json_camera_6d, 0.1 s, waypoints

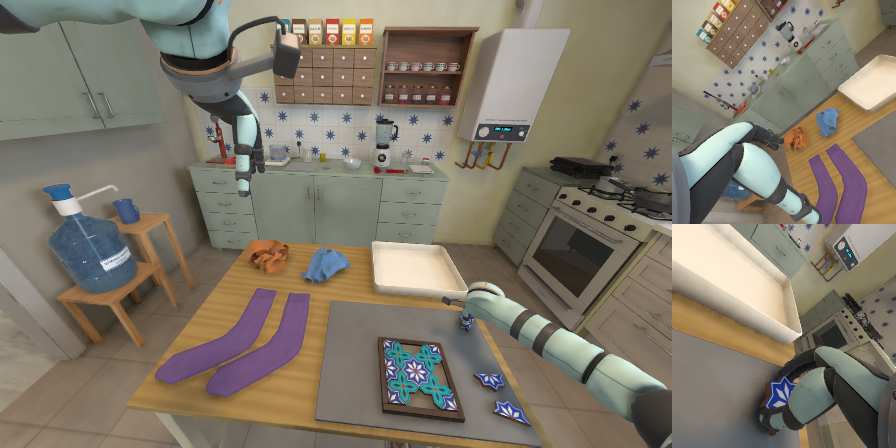R 407 301 706, -2 87 49, 60 -38 70, 47, tips 13 11 105, 18 70 105, 3 70 105. L -116 -66 308, -2 87 48, 13 48 -87, 81, tips 13 10 103, 18 -89 104, 3 -90 105. Base. Camera 621, 2 -87 -49
{"right": {"position": [0.407, 0.301, 0.706], "rotation": [-0.797, -0.309, 0.519, 0.604, -0.380, 0.701], "gripper": 0.047, "thumb": [0.013, 0.011, 0.105], "index": [0.018, 0.070, 0.105], "middle": [0.003, 0.070, 0.105]}, "left": {"position": [-0.116, -0.066, 0.308], "rotation": [0.991, -0.046, 0.128, 0.135, 0.482, -0.866], "gripper": 0.081, "thumb": [0.013, 0.010, 0.103], "index": [0.018, -0.089, 0.104], "middle": [0.003, -0.090, 0.105]}, "base": [0.000, 0.000, 0.000]}

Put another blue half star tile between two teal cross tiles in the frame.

{"right": {"position": [0.400, 0.277, 0.685], "rotation": [-0.797, -0.308, 0.519, 0.604, -0.380, 0.701], "gripper": 0.032, "thumb": [0.014, 0.027, 0.103], "index": [0.017, 0.059, 0.105], "middle": [0.004, 0.064, 0.104]}, "left": {"position": [-0.116, -0.066, 0.308], "rotation": [0.991, -0.047, 0.128, 0.135, 0.482, -0.866], "gripper": 0.081, "thumb": [0.013, 0.010, 0.103], "index": [0.018, -0.089, 0.104], "middle": [0.003, -0.090, 0.105]}, "base": [0.000, -0.001, 0.000]}
